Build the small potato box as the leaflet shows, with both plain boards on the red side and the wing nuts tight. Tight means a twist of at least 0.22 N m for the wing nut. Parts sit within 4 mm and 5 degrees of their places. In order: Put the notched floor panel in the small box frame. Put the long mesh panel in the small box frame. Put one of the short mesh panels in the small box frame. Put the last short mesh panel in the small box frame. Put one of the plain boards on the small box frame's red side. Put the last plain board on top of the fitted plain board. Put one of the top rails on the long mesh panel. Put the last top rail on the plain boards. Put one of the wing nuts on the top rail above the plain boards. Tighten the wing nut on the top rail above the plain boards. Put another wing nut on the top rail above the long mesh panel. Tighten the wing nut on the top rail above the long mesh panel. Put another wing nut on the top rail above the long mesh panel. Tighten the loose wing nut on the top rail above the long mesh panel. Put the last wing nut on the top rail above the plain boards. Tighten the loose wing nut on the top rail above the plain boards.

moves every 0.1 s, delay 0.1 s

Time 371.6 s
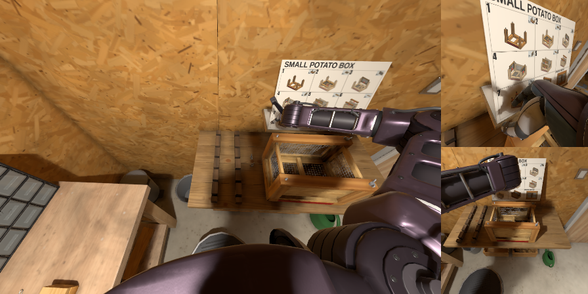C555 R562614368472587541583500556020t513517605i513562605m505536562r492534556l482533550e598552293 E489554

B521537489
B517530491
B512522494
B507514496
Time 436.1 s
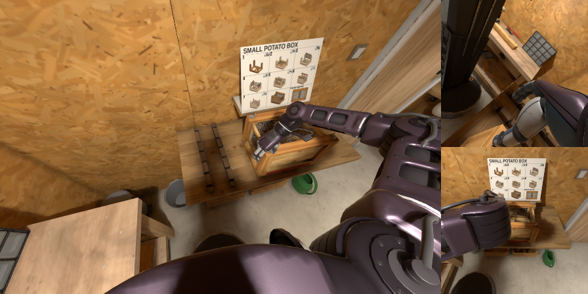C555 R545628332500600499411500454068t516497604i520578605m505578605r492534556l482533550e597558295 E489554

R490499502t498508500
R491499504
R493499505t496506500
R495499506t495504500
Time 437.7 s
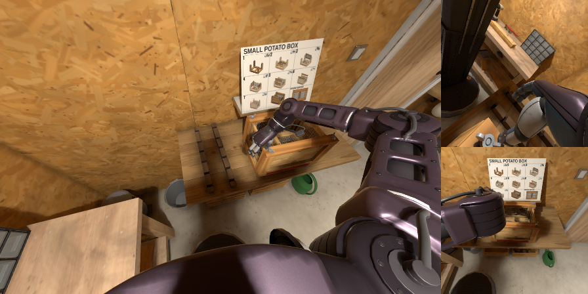C555 R542629338500600499411499454063t510502605i520578605m505578605r492534556l482533550e593559300 E489554

R505499505t501495499
R506500504t501494499
R507500502
R508500500t501494499
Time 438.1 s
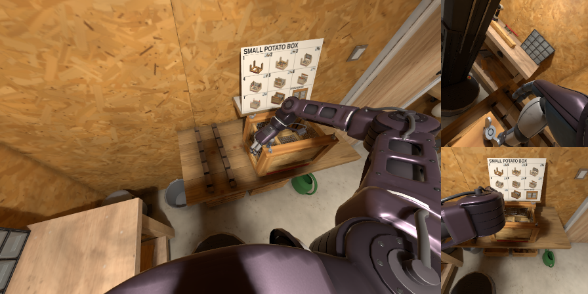C555 R545629339500600499411499454064t511501604i520578605m505578605r492534556l482533550e593560299 E489554

R508500498
R507500496t502495500
R506499494t503496500
R505499493t504497500
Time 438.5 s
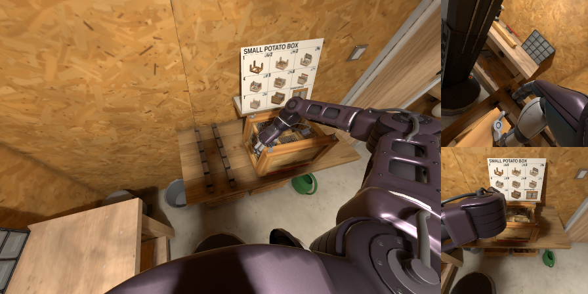C555 R548629338500600499411500454067t510498604i520578605m505578605r492534556l482533550e594560298 E489554

R503499492
R502499492t504500500
R501499491t504501500
R499500490t505502500
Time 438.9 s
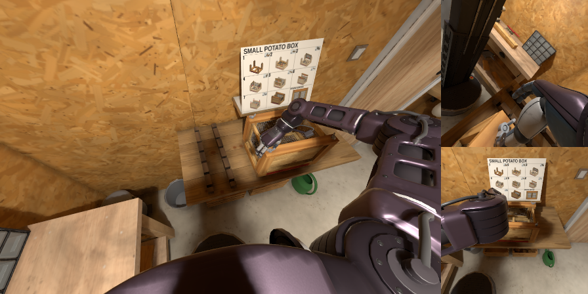C555 R550629335500600500411500454068t511497604i520578605m505578605r492534556l482533550e596559295 E489554

R497500491
R495499491t505502501
R494499492t505503501
R493499493
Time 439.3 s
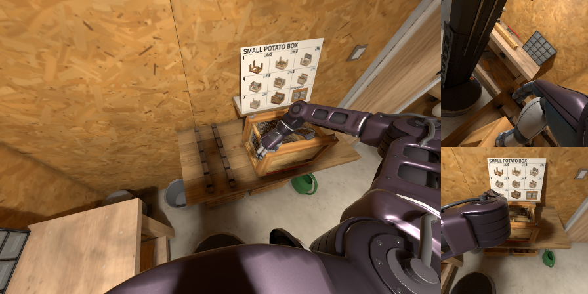C555 R548629333500600499411500454069t513496604i520578605m505578605r492534556l482533550e597559294 E489554

R491499495t503505501
R491499497t502506501
R491499498t501507501
R491499500t500507501
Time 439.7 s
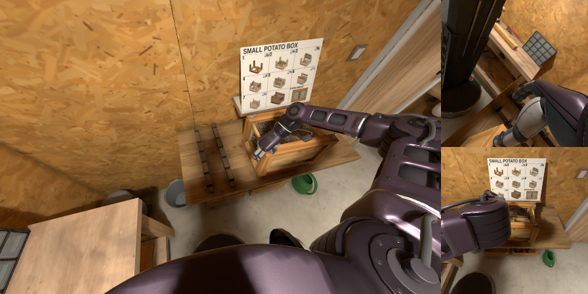C555 R545629332500600499411500454068t516497604i520578605m505578605r492534556l482533550e597559294 E489554

R491500502t499508500
R491500503e495498506
R492499505t497507500
R493499507t496505500
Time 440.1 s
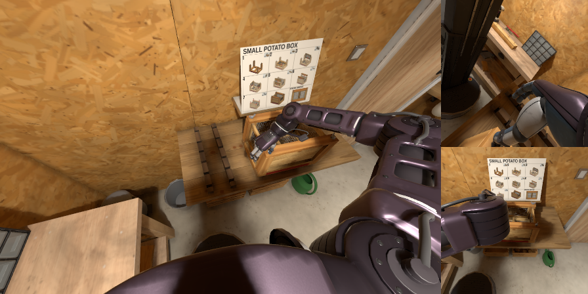C555 R542629333500600499411500454064t517501604i520578605m505578605r492534556l482533550e595559297 E489554

R495499508t495504500
R497499508t494503500
R500500508t494501500
R501500508t494498500
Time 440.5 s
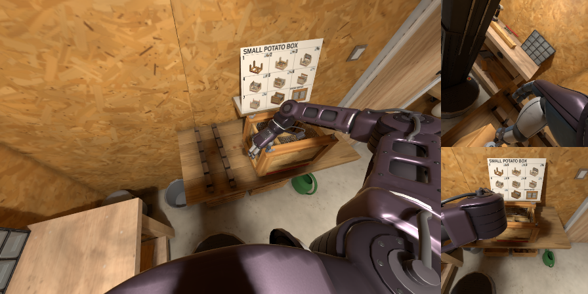C555 R542629336500600499411499454059t515506605i520578605m505578605r492534556l482533550e593560299 E489554

R503500508t494497500
R504500507t494495500
R506500505t495494500
R507500504t497493499
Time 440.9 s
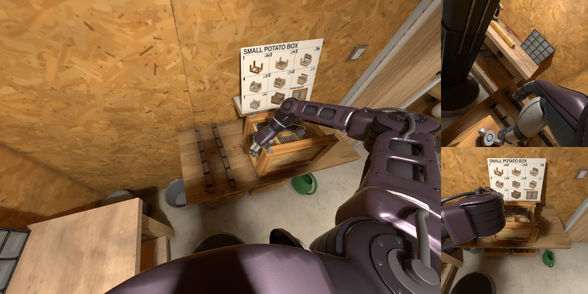C555 R544629339500600499411499454060t510506605i520578605m505578605r492534556l482533550e593560300 E489554

R508500502t498493499
R508500500t500492499
R507500498t501492499
R507500496t503493499
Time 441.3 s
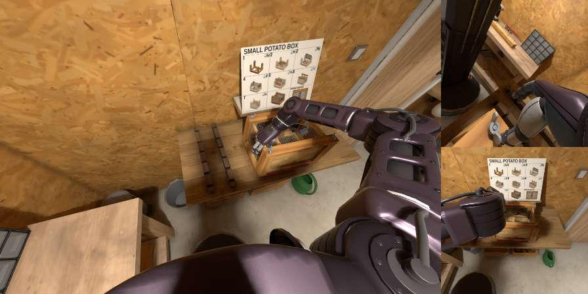C555 R547629339500600499411499454063t508502605i520578605m505578605r492534556l482533550e594560299 E489554

R506500494t504495499
R505499492t505496500
R503499491t505497500
R501499491t506498500
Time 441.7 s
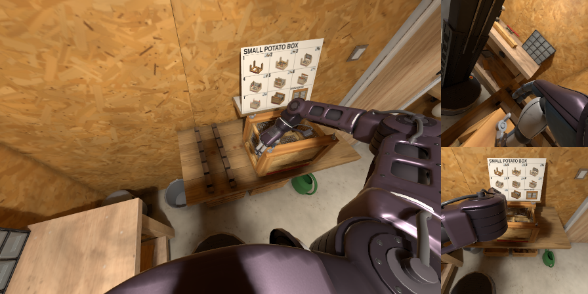C555 R549629337500600500411500454068t509497604i520578605m505578605r492534556l482533550e596560296 E489554

R500500491t506500500
R499500492t506501500
R505500499t506502501
R511500506t505503501
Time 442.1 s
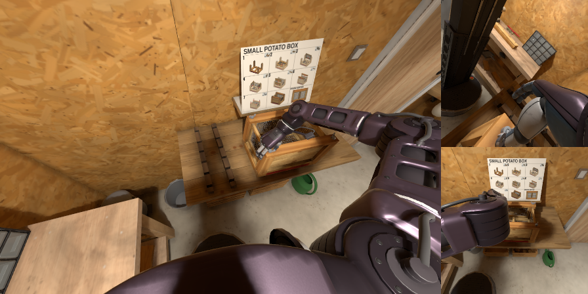C555 R550629335500600499411500454068t512497604i520578605m505578605r492534556l482533550e597560295 E489554

R512500509t501503501
R509500509t498503500
R504500506t497502500
hold
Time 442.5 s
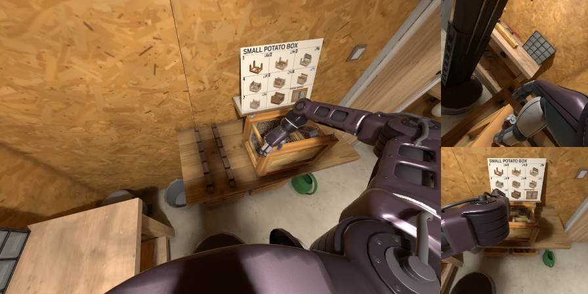C555 R555630339500600499411499454065t515500605i520578605m505578605r492534556l482533550e596560296 E489554

R499499499
hold
hold
hold
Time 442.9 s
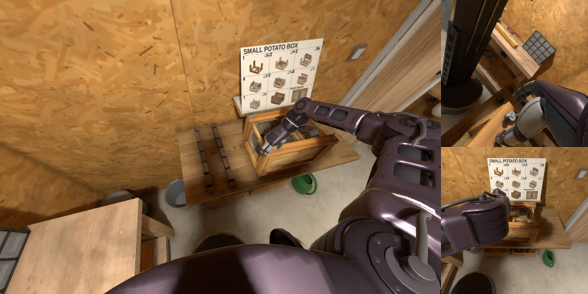C555 R555630339500600499411499454064t513501605i520578605m505578605r492534556l482533550e596560296 E489554

R499499499501504499500t499511500i500487500m500488500
R499500499501507499500
R499500499501509500500t500511500i500487500m500488500e505496495
R499499498500510500500t500510500i500488500m500488500
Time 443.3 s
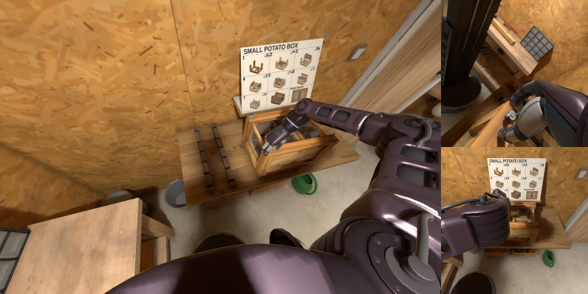C555 R555630339500600501407501462042t512511605i520565605m505566605r492534556l482533550e597559294 E489554

R499499498500513500500t500510500i500489500m500488500
R499500499500517500500t500509500i500495500m500494500
R499500499500526500500t500500499
R498499499501534500500t501509498i500495499m500494498r500500499l500500499
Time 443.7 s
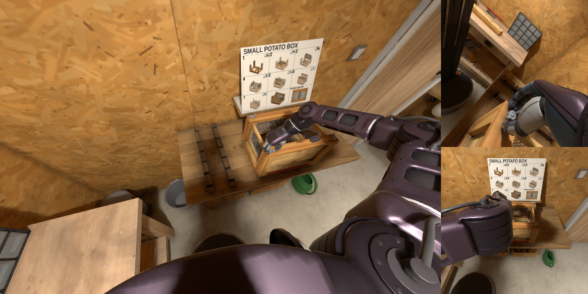C555 R555630339501600500400501496025t512519604i520557605m505558606r492534556l482533550e601558289 E489554

R498499499501541500500t502520494i499488497m499488496r500500498l500500498
R498500499500543500500t503527491i498486496m499485494r500500497l501500498
R498499500500539500500t503522491i498489496m499485493l501500498
R498499499501532500500t502515494i499492497m500486494r500500498l501500498
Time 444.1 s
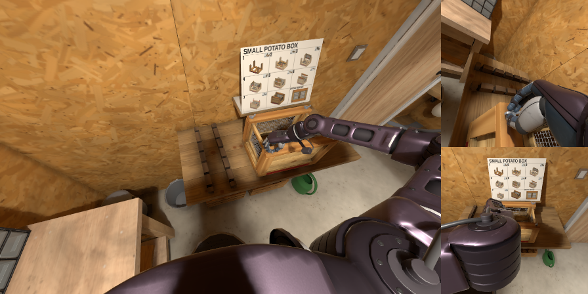C555 R554630339501600500412501548004t513532602i519546603m505553604r492533553l483533548e607556280 E489554

R498499499501530500500t501508498i500496499m500490497r500500498
R498499499500530501500t500501500i500499500m500493498r500500498l500500498
R498500500500531501500t501499500i500501501m500494498r500500498l500500498
R498500501500524500500t502498501i500504502m500495499r500500498
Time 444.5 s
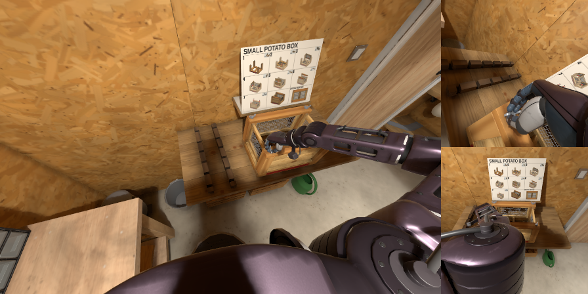C555 R554630339500600500442500581007t511529603i519545603m506553605r492533551l482533546e609556277 E489554

Rt503497501r500501498l500501498
R500500500500503500500t504497501i501503501m499496499l500501499
Rt504497501i501502501m499497499r499502500l500501500
Ri501502501m499498499r499501502l500500502
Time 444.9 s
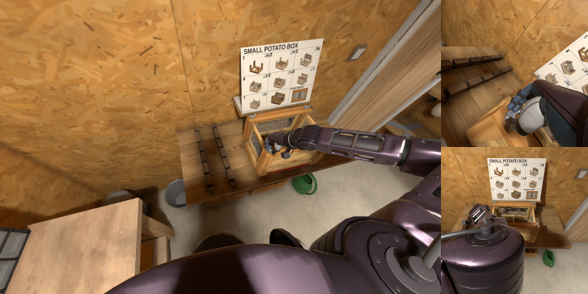C555 R553629339500600501450499586013t511525604i520549605m506553606r492534549l482534544e609557277 E489554

R501501499500504499500t503498500r500500503
R501501500499510499500i500501500l500499502
R501501500499514500500t502499500r500499502l500499502
R501501501500515500500i500501500m499498499r500500502
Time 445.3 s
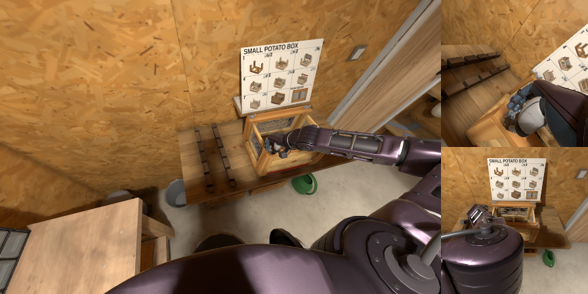C555 R554630339500600500463500593017t511523604i520551605m506554606r492534552l482533547e609557278 E489554

R501501501500515499500l500500502
R501501500500515499500
R502501500500516500500t502500500r500500501
R502501500500516500500
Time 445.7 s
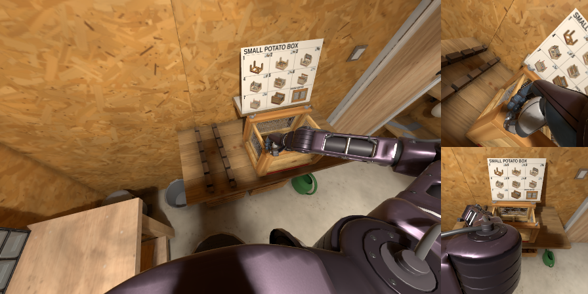C555 R553630340500600500484500599018t510522604i520551605m506554606r492534554l482533549e608558279 E489554

R502501500500516499500t502501500i500503500m499500499
R502501500500515499500
R502501500500515499500
R502500501500516499500t504502500
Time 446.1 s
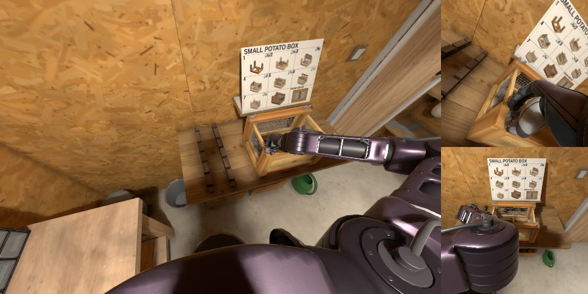C555 R553630340500600501505499600021t508521604i520554605m506556605r492534554l482533549e606560282 E489554

R503500501500516499500t505507499i500498499m499496499r500500499l501500499
R503501500500516499500t505510498i499496498m499495498r500500498l501500498
R503501500500513500500t505511498i499496499m499494498
R503500500499509500500t506511498r500500498l500500498
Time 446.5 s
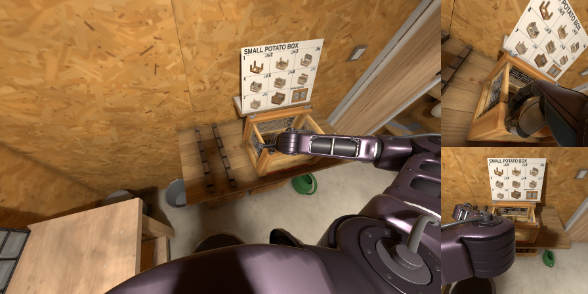C555 R553630340500600501523499597018t507522604i519551604m507555605r492534552l482533547e604562285 E489554

R503500500499507499500t506513497i500494499m498490497r500500498l500500498
R503500500500507499500t506512498m498490498r500500498
R503501500500507499500t506509498i500498500m498492498r500500498l500501498
R503501499499506499500t507506499i500502501m498493498r500500498
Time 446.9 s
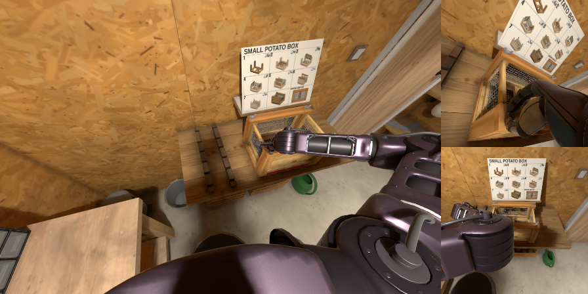C555 R553630340500600501532499595015t506523604i519546604m507555606r492534550l482534545e603562287 E489554

R500500499500500500500t507505499i500506501m498498498r500501499
hold
hold
Rt507506500l500500501
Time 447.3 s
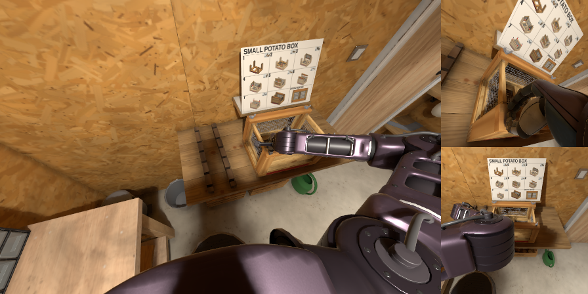C555 R553630340499600501530499595019t506522604i519552604m507556605r492535549l482534544e603563287 E489554

hold
R501499500500500500500r500500501
R502499500499493499500t507502500i500504501m498500500l500500501
R503498500499483499500t506494500i501511501m499507500r499500503l501499502
R503491499499479499500t506487500i501517501m499514500r500500503l500499502
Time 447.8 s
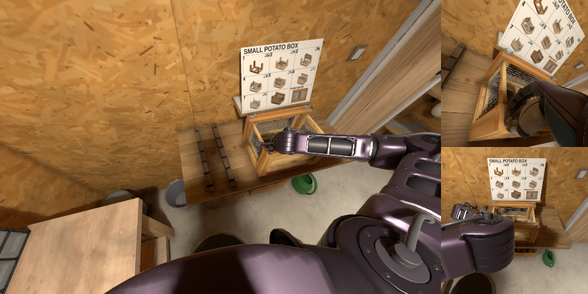C555 R553629340500600500517500598023t509521604i519556605m506557605r492535551l482534546e605561284 E489554

R502484499500479500500t504487500i500515500m500514500r500500503
R500486499500485500500i500509500m499510500l500500501
Rm499504500r500500502l500500501
Rm499501500l500500501
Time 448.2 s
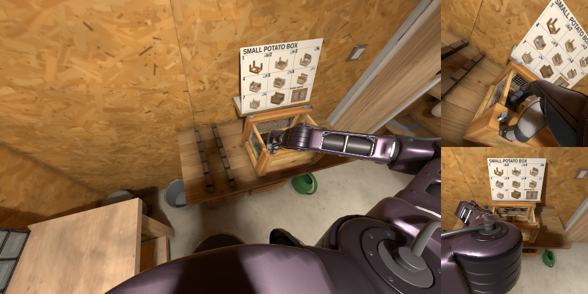C555 R554625340500600500496500600049t513509604i520570605m506571605r492535553l482533548e607558280 E489554

R498500500l500500501
Rm500499500r500499501l500500501
hold
R499495498500499500500l501500501
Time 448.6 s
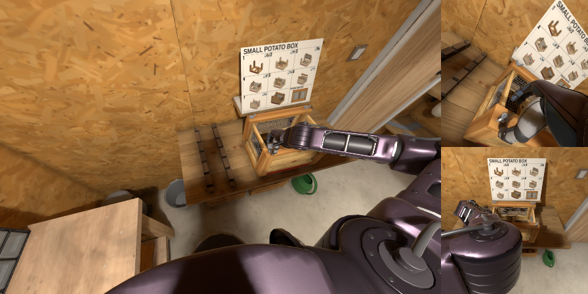C555 R554625340500600500496500600050t513508604i520570605m505571605r492534555l482533549e607558280 E489554

R500485494502497500500
R503477485505493499500
R507478469511485498500
R510483459515480498500
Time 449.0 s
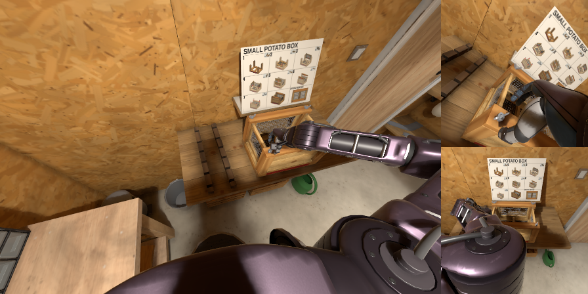C555 R556617333501600509484492598050t513508604i520570605m505571605r492534555l482533550e612555269 E489554

R509488459515480498500
R506491466512484498500
R504494477508488499500e503492462
R502497487505492499500e501496474
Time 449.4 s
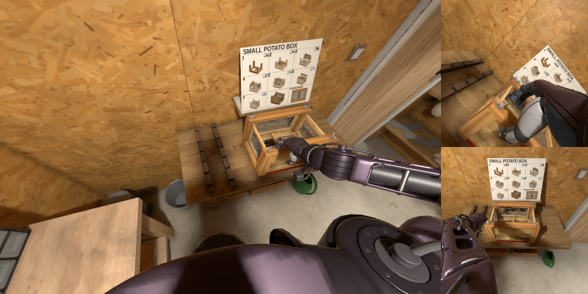C555 R559613321500596526462476589050t513508604i520570605m505571605r492534555l482533550e615549249 E489554

R500499495
hold
hold
hold
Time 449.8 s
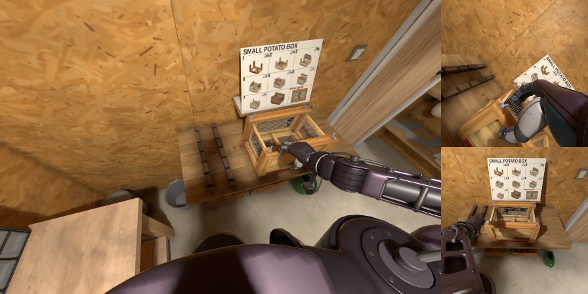C555 R559612318499596530457473586050t513508604i520570605m505571605r492534555l482533550e616548245 E489554

hold
hold
R499501501
hold
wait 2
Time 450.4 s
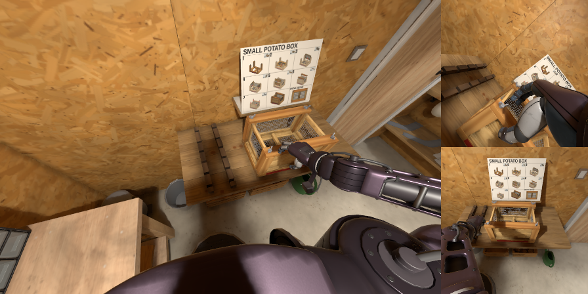C555 R559613319499596529457473586050t513508604i520570605m505571605r492534555l482533550e616548246 E489554

hold
hold
hold
hold
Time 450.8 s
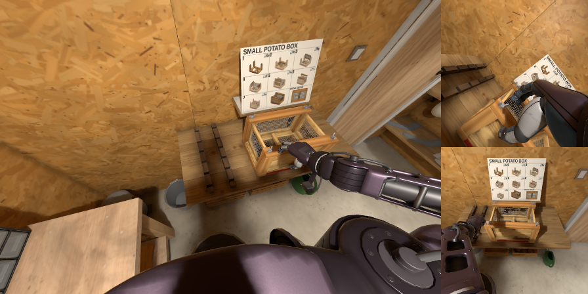C555 R559613319499596529457473586050t513508604i520570605m505571605r492534555l482533550e616548246 E489554

hold
hold
hold
hold
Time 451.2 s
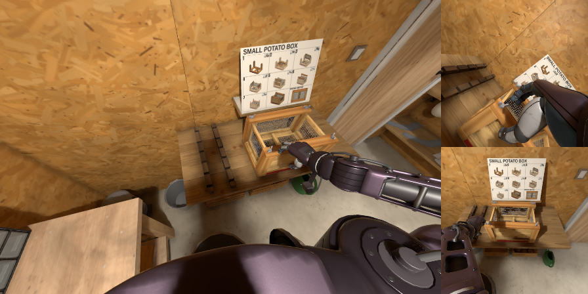C555 R559613319499596529457473586050t513508604i520570605m505571605r492534555l482533550e616548246 E489554

done
